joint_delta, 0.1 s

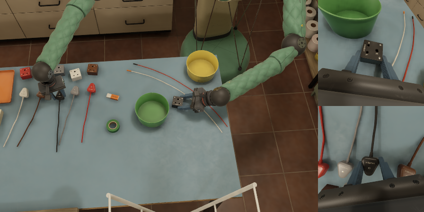R joints 25 85 -26 56 91 -87 -39, 548 -1065 42, 4 8 -100, 12 -99 -8, 39. L joints 65 -9 -74 65 -79 59 -56, 704 -490 21, -33 -74 -59, -91 41 0, 49. Torso joints 585. Camera 1425 -765 1484, -44 10 -89, 22 98 0

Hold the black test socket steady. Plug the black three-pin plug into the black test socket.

R426584481550635604497490 L500500499500499500501490
